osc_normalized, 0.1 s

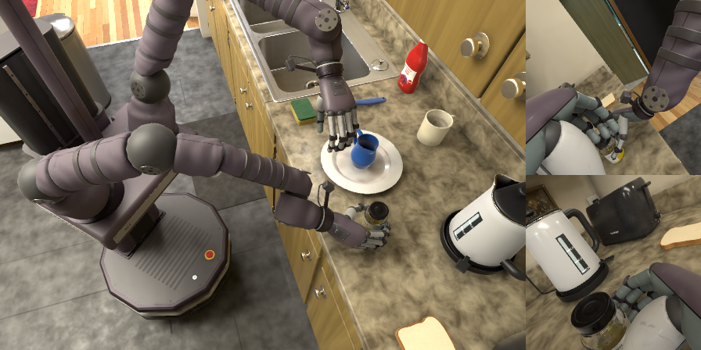R 795 177 45, 41 79 -45, 89 -46 0, 52, tips 15 7 140, 21 73 141, 4 75 141, -12 72 136, -27 69 121. L 604 241 204, 12 -20 -97, -66 71 -23, 70, tips 15 0 139, 21 -84 141, 4 -84 140, -13 -85 136, -28 -87 121. Camera 755 -342 880, -29 49 -82, 88 48 -2

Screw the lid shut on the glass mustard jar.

[0.000, -0.001, 0.000, 0.000, 0.000, 0.000, 0.06, 0.001, -0.030, 0.000, 0.001, 0.021, 0.000, -0.001, 0.017, 0.000, 0.001, 0.014, 0.000, 0.000, 0.016, 0.000, 0.000, 0.000, 0.000, 0.000, 0.000, 0.000, -0.23, 0.000, 0.000, 0.000, 0.000, 0.000, 0.000, 0.000, 0.000, 0.000, 0.000, 0.000, 0.000, 0.000, 0.000, 0.000]
